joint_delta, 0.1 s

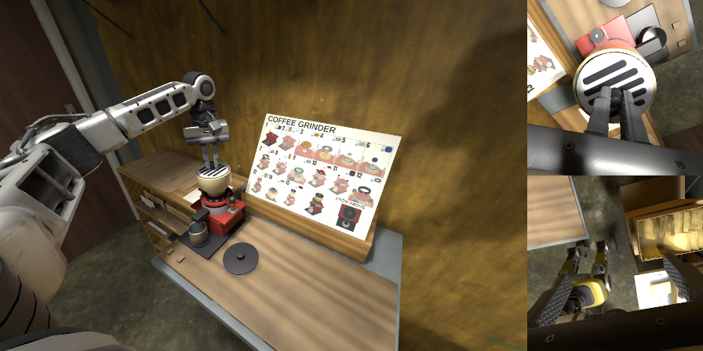R joints 169 48 -126 94 -40 115 -139, 302 -278 541, 0 0 -100, 0 -100 0, 110. L joints 86 64 -71 79 85 -105 -118, 475 433 267, 0 0 -100, -74 67 0, 13. Torso joints 475. Base. Camera 117 45 549, 72 43 -54, 51 -86 0

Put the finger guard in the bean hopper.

L493502499503500507501487
